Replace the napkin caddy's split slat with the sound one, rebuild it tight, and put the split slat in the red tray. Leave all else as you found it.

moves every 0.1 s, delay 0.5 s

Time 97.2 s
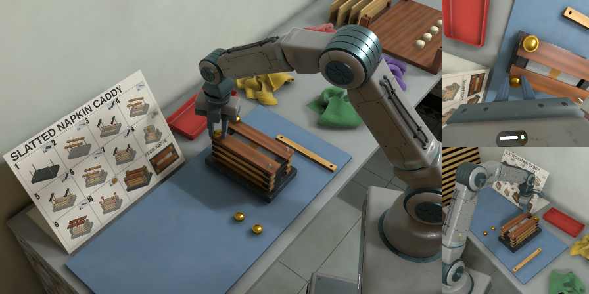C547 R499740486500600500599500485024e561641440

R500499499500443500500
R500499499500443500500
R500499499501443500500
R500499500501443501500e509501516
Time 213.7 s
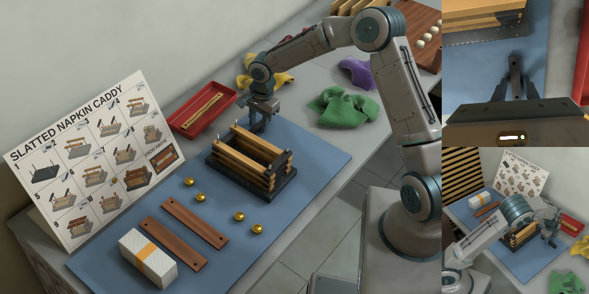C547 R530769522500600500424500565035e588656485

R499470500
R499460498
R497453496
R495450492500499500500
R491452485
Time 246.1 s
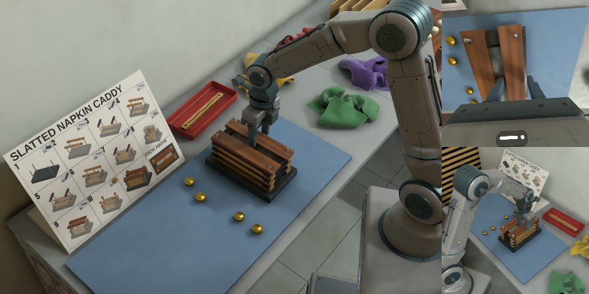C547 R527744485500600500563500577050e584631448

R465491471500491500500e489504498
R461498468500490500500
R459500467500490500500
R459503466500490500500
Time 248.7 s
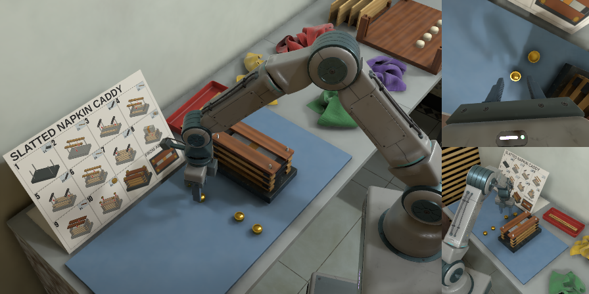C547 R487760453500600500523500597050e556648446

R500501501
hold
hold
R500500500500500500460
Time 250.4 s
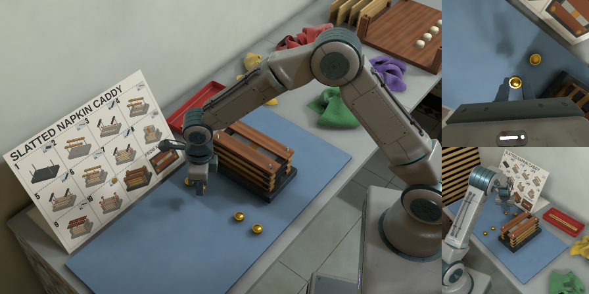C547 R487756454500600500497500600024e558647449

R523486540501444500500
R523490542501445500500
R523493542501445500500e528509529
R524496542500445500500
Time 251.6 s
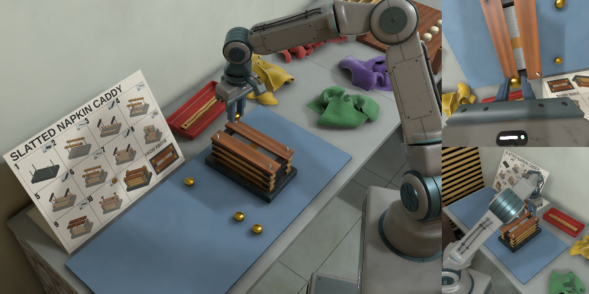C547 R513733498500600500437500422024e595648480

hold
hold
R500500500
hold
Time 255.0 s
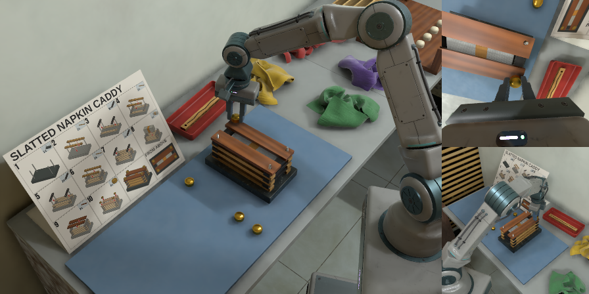C547 R511740501500600500409500542024e585644472

R500501499499557499500
R500501499499557500500
R500501499499557500500
R500501499498557500500
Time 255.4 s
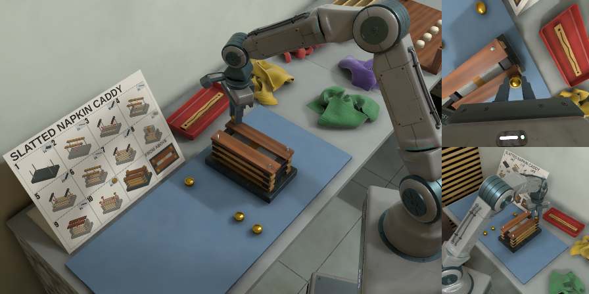C547 R511740501500600500470500596024e582642466

R500501499498557500500e494499492
R500501499499557500500
R500501499499556500500
R500501499499556500500
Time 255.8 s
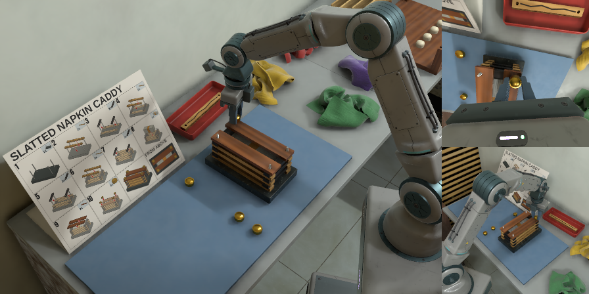C547 R511740501500600501560499580024e576640459

R500501499499557500500
R500501499500557500500
R500501499500557500500
R499501499499557500500e493501491
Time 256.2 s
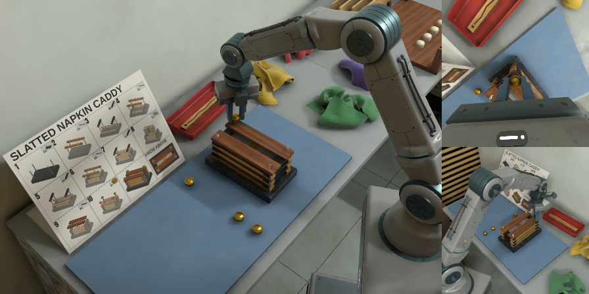C547 R512740501501600500600499509024e572639454

R499501500500553500500
R499501500500533500500
R499501500500513500500
hold
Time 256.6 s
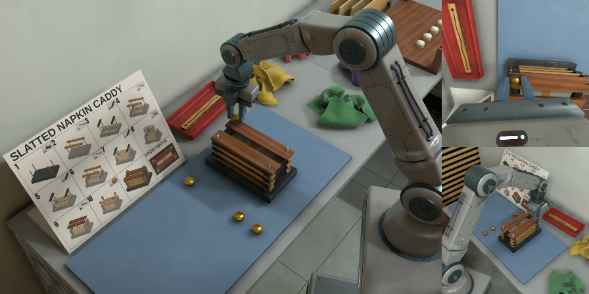C547 R512740501501600500580500441024e569639450

hold
R499501500500495501511
R499501500500488501500
R500501500500471500500
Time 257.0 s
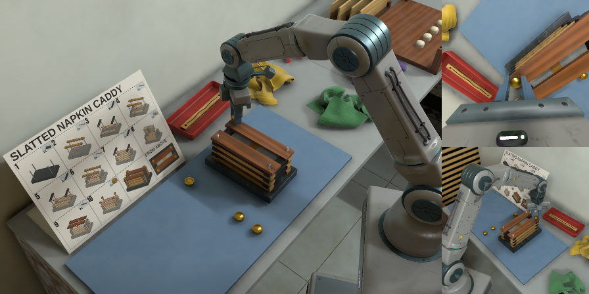C547 R512740501501600500522500402024e566640446

R500500500500453500500
R500499500500444500500
R500499500501443500500
R500500500501443500500
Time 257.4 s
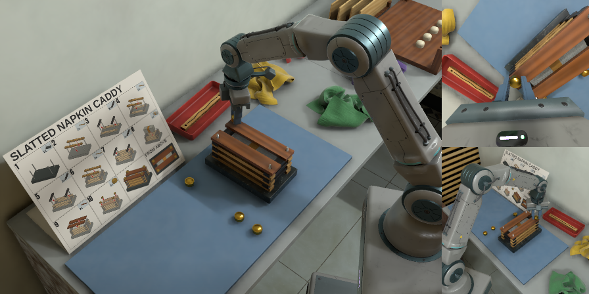C547 R511740501500600500525500403035e567640447

R500500500500443500500
R500500500500444500500
R500499500500444500500e512501514
R500499500500443500500
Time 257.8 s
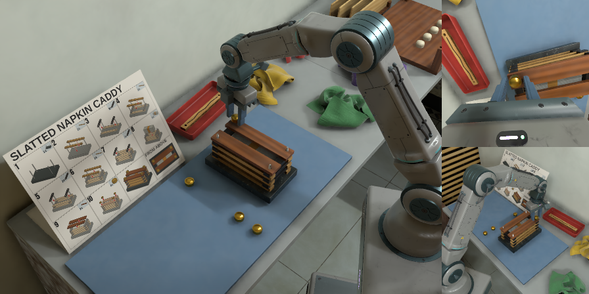C547 R511740501500600500580500440035e570639451

R500500501500443500500
R500500500500443500500
R500500499500443500500
R501500500500443501500
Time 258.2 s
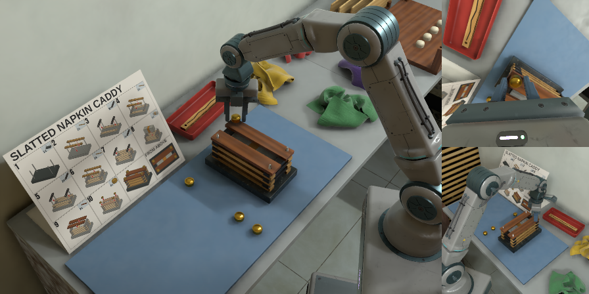C547 R511740501500600500600500508035e573639454

R500500500501443501500
R500500500501444500500
R500499500501444500500e510505515
R500500500500443500500
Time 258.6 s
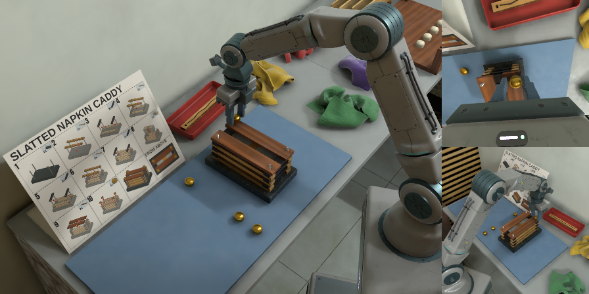C547 R511740501500600500552500585035e578641461

R501500500500443500500
R500500500501443501500
R500500500501443501500
R500499500501444500500
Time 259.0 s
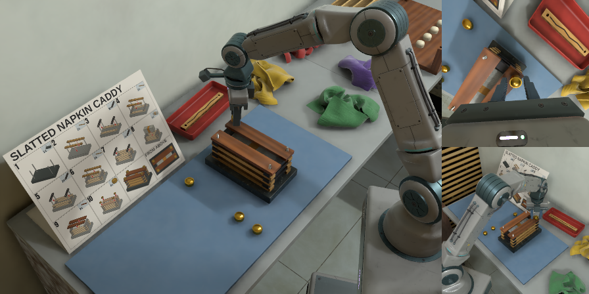C547 R511740501500600500482500598035e581641465

R500499500500444500500
R500500500500443500500e511511518
R501500500501443501500
R500500500501443501500
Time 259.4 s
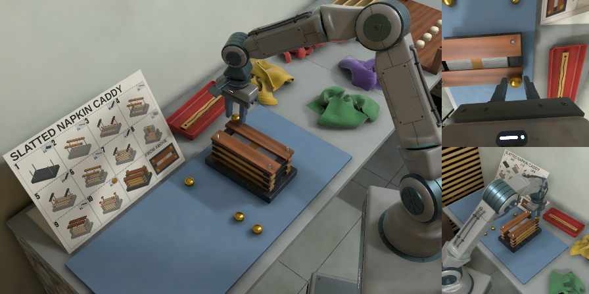C547 R511740501500600500410500543035e586645473

R500500499501447500500
R499500500500467500500
R500500500500488500500
hold
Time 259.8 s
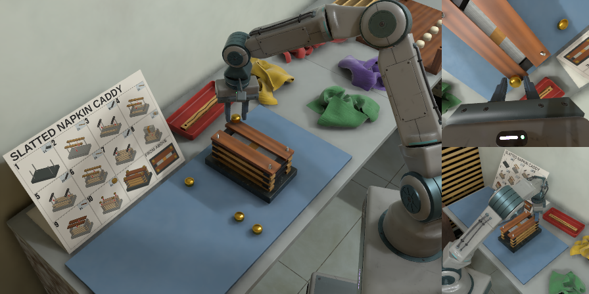C547 R512740501500600500407500462035e590649479

hold
R500500500499504500465
R500500500499511500500
R500500500500529500500
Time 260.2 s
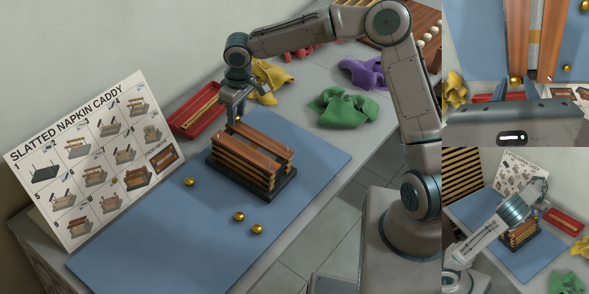C547 R511740501500600500445500417035e592652483

R500500500500546500500
R500500500499555500500e493491487
R500500500499557500500
R500500500499557499500
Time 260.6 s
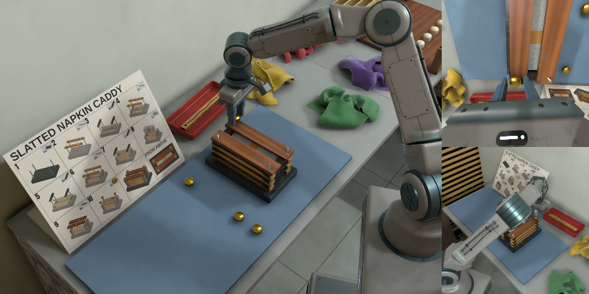C547 R512740501500600500443500418025e592651483

R500501500499557499500
R500501500499557499500
R500501500499557499500
R500501500499556499500
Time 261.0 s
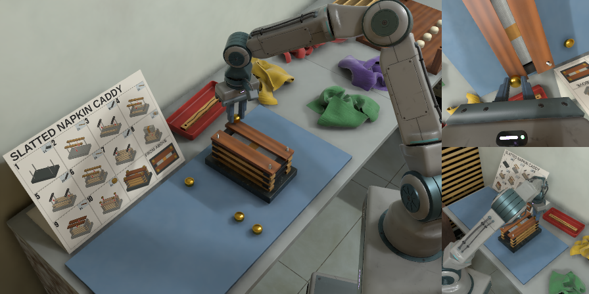C547 R512740501500600500404500471024e589647477

R500501500499556499500e492495489
R500501500499557499500
R500501500499557499500
R500501500499557499500
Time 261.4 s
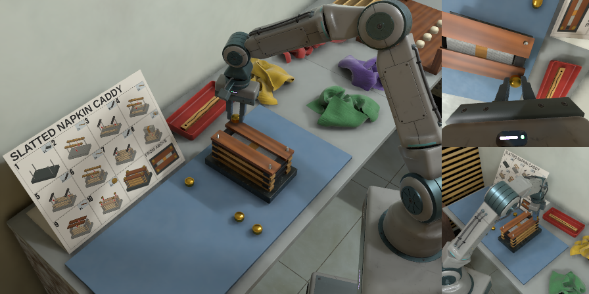C547 R511740501500600500415500552024e584643470

R500501499499557500500
R500501499499557500500
R500501499499557500500
R500501499499557500500e493500491
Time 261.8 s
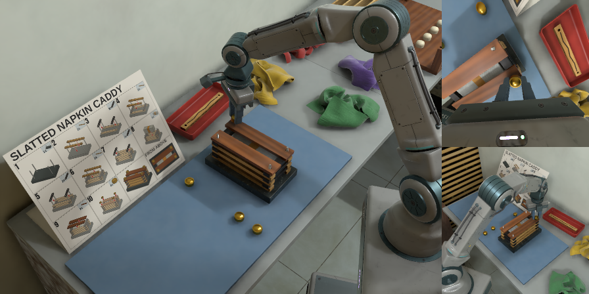C547 R511740501500600500471500596024e582642466

R500501499498556500500
R500501499498556501500
R500502499499557501500
R500502499499557500500
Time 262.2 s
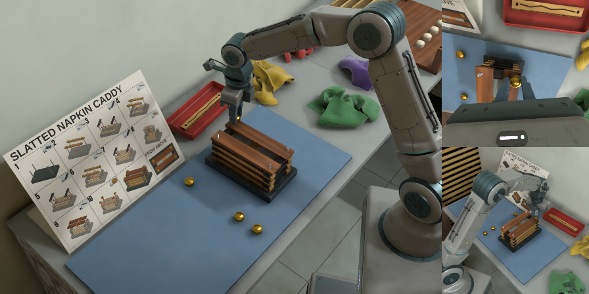C547 R511740501500600501552499586024e577640460

R500502499499557500500
R500502499499557500500
R500502499499557500500
R500502499500556500500
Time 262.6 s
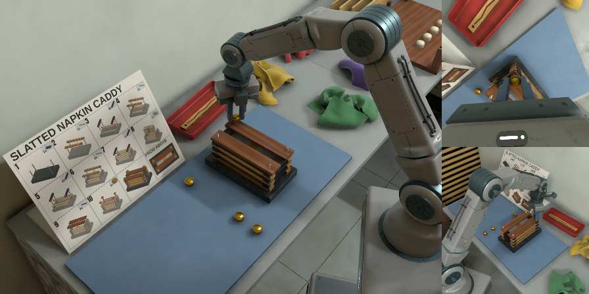C547 R511739501500600500598500520024e574640455

R500502500500552500500e492501492
R500502500499534500500
hold
R499502500500502500500
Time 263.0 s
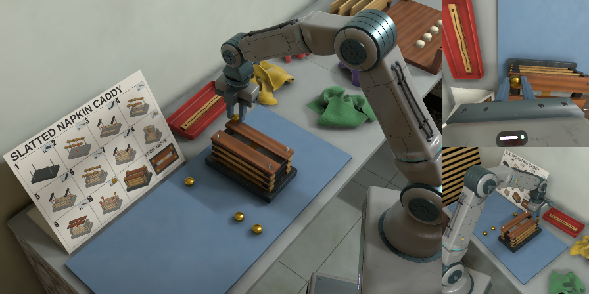C547 R512739501500600500580500440024e570639450

hold
hold
R499502500500495500511
R499502500500488500500
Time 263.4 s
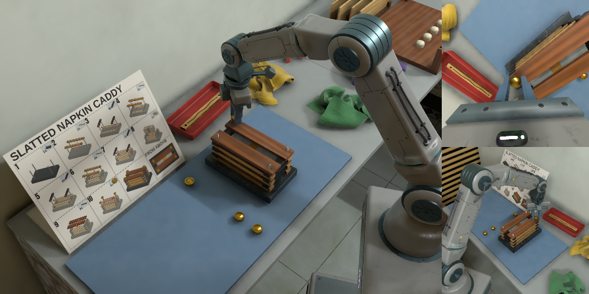C547 R512739501500600500523500403024e567640447

R499502500500470500500
R500500500500453500500
R501499500500445500500
R500499500501443500500
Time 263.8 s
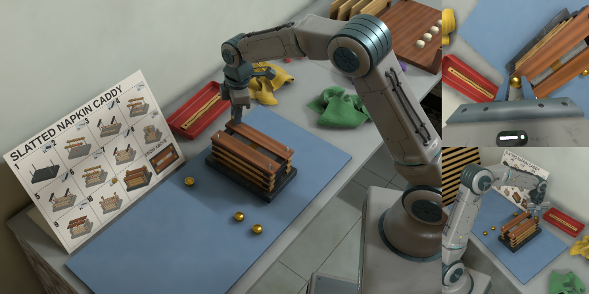C547 R512739501500600500522500403024e566640446

R500500500501443500500
R500500500500443500500
R500500500500443500500
R500500500500443500500e511501514
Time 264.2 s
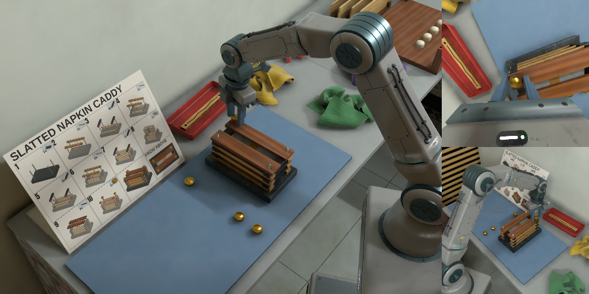C547 R511740501500600500565500424035e568640449

R500499499500444500500
R500499500500444500500
R500500500501443500500
R500500500501443500500
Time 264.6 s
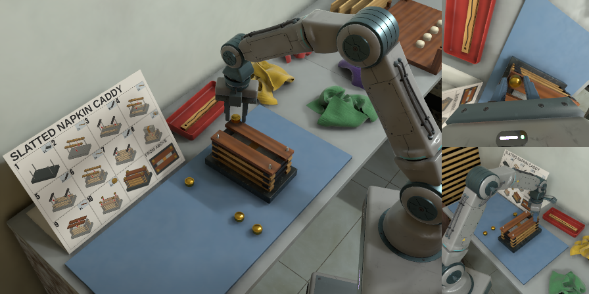C547 R511740501500600500600500498035e572639453

R500500500500443500500
R500500500500443500500
R500500500500443500500e511505516
R501500500501444501500
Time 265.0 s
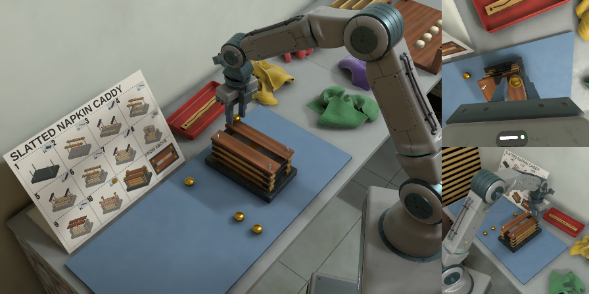C547 R511740501500600500569500572035e576640458

R501500501501444501500
R500500500500443500500
R499500500500443500500
R500500500501443500500
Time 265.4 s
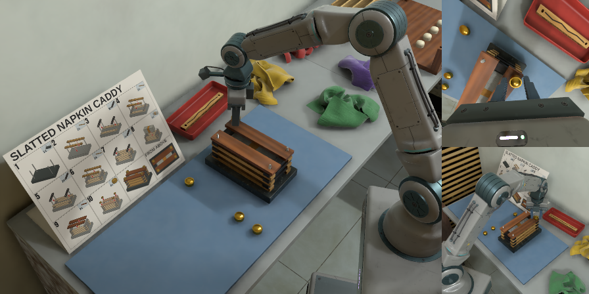C547 R511740501500600500492500600035e579641463

R501500499501443501500
R500500499500444501500e511510517
R500500500500444500500
R500499501501443500500
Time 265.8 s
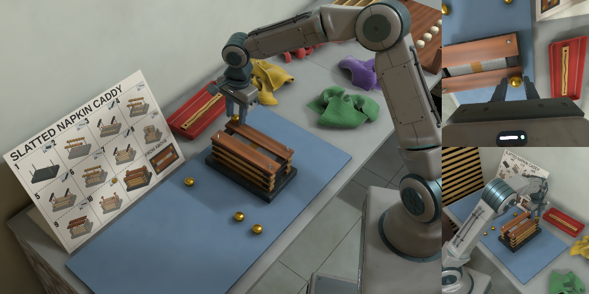C547 R511740501500600500421500561035e584643470

R500499500501443501500
R500500500501447501500
R500501500500467500500
R500500499500488500500
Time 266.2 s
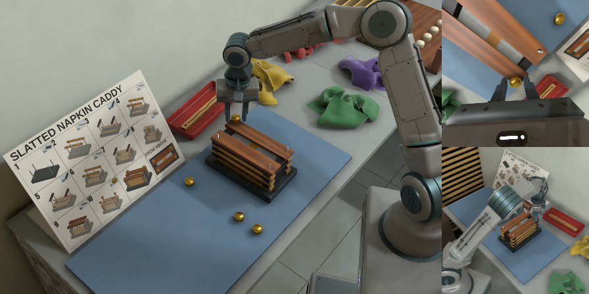C547 R512740501500600500402500483035e588647476

R500500500500498500500
R500500500
hold
hold
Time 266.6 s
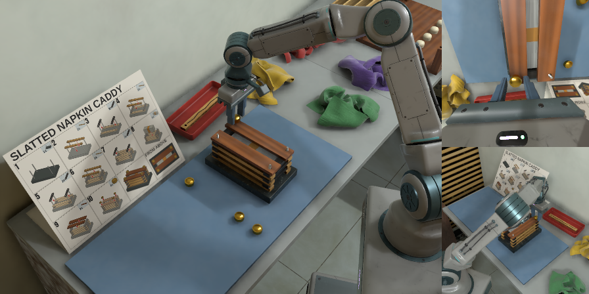C547 R511740501500600500442500418035e592651482

hold
R500500500500504500465
R500500500500511500500
R500500500500529500500e497495494
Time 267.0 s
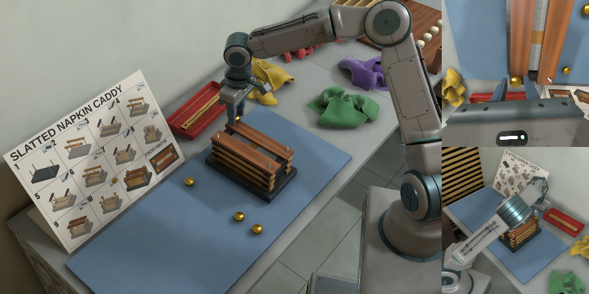C547 R511740501500600500446500416035e592652483

R500500500499546500500
R500500500499555500500
R500500500499557500500
R500500500499557499500
R500500500499557499500
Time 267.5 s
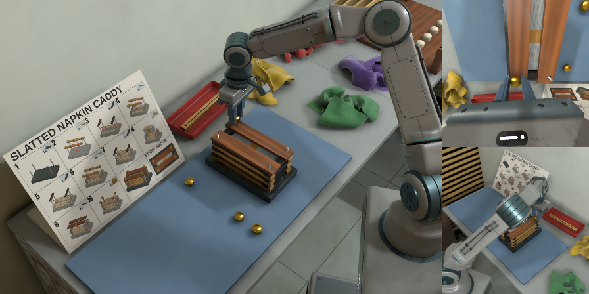C547 R512740501500600500436500423024e591651482

R500500500500557499500e491493486
R500500500500557499500
R500501500499556499500
R500501500499556499500
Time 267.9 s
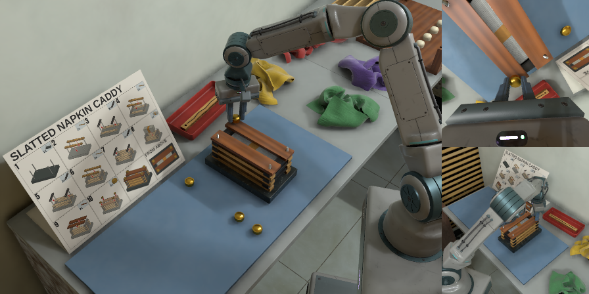C547 R511740501500600500400500492024e587646475

R500501500499557499500
R500501500499557500500
R500501499499557500500
R500501499499557500500
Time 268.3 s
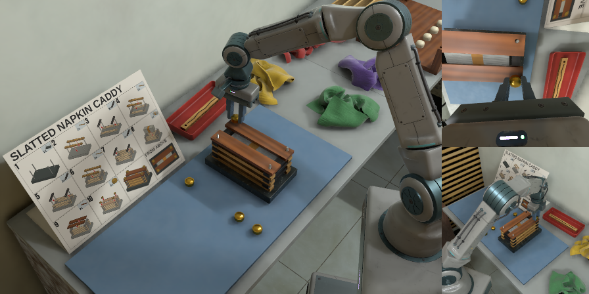C547 R511740501500600500421500561024e585644470

R500501499499557500500e492498491
R500501499498557500500
R500501500498556500500
R500501500499556500500
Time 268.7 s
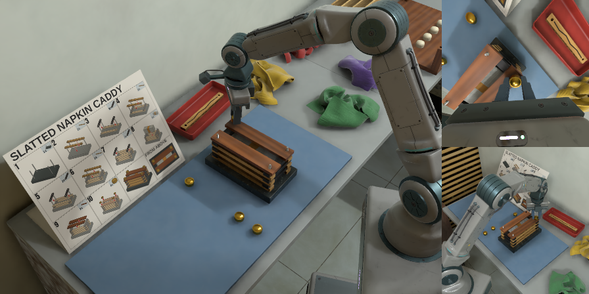C547 R511740501500600500502500600024e579641463

R500501500499557500500
R500501499499557500500
R500501499499557500500
R500501499499557500500
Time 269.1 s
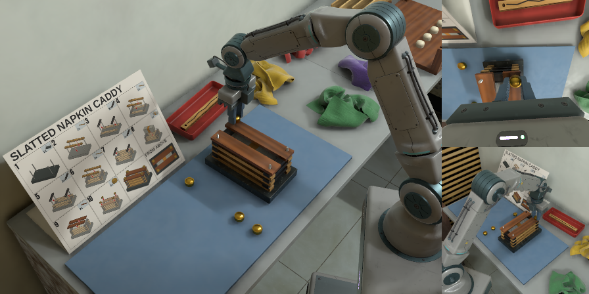C547 R511740501500600501568500573024e577640459

R500501500499557500500e492501491
R500501500499557500500
R500502500499557500500
R500502500500553500500
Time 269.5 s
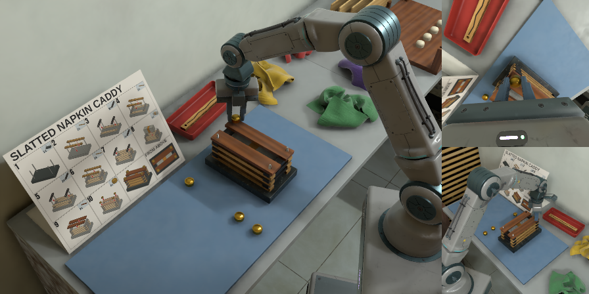C547 R511740501500600500600500499024e572639454

R500501500500533500500
R500501500500512500500
hold
hold
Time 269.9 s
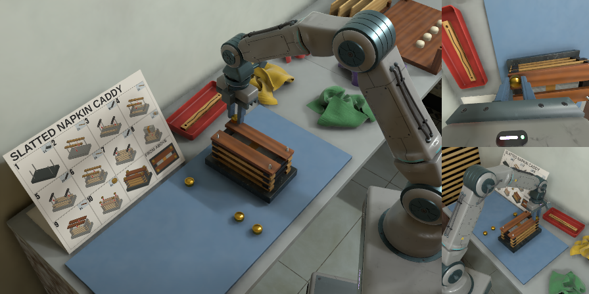C547 R512740501500600500558500418024e568640448

R500501500500496500511
R500501500500489500500
R500501500500471500500
R500500500500453500500
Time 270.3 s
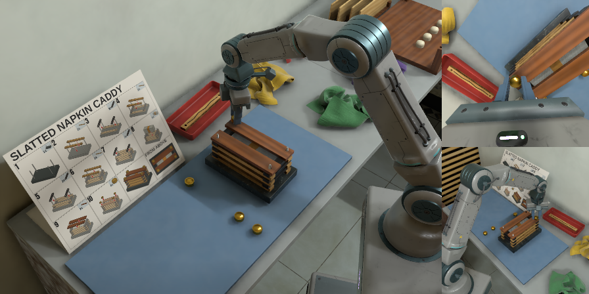C547 R512740501500600500521500402024e566640446

R500500500500444500500e511499514
R500500500501443500500
R500499501501443500500
R500499500500443500500
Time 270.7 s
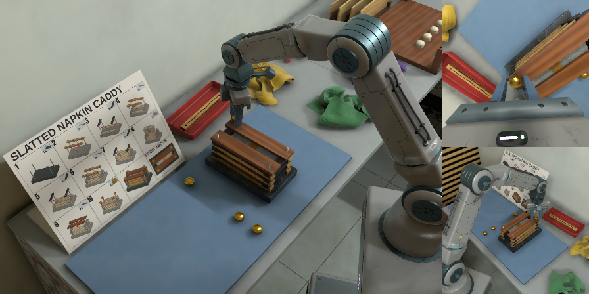C547 R512740501500600500527500404035e566640446

R500500500500443500500
R500500500500443500500
R500500500500444500500
R500500500500444500500
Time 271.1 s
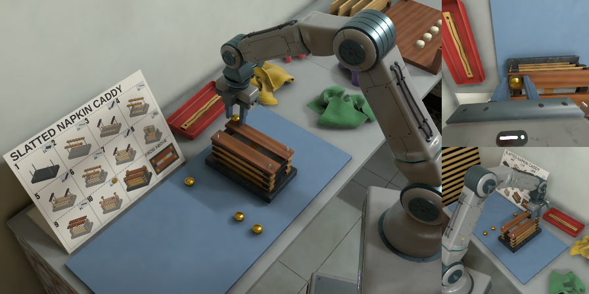C547 R512740501500600500586500448035e570639451

R500500500501443500500e511502514
R500500499501443501500
R500500500500443500500
R500500500500443500500
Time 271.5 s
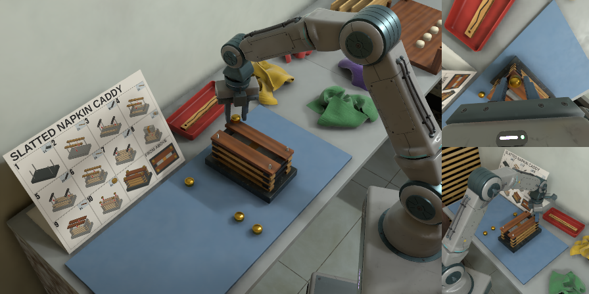C547 R512740501500600500592500539035e575640457

R500500500501443500500
R501500500501444500500
R500500500500444500500
R499500500500443500500
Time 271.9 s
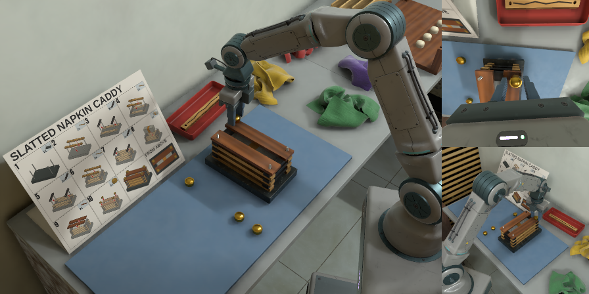C547 R511740501500600500543500590035e578640461

R500499500501443501500e511507516
R500499499501443501500
R501500500500444500500
R500500500500443500500
